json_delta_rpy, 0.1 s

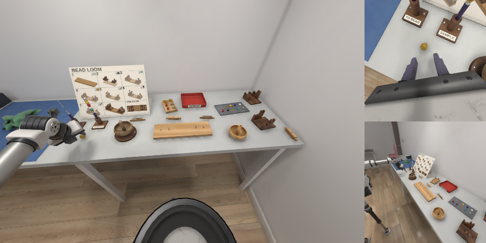R 602 528 64, 48 32 -82, 69 -71 13, 42. Camera 252 4 520, 72 4 -69, 5 -100 0

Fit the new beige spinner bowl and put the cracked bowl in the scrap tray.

{"arm": {"position": {"x": 4.3, "y": 4.1, "z": -5.6}, "rotation": {"roll": 2.5, "pitch": -0.4, "yaw": -2.3}}}
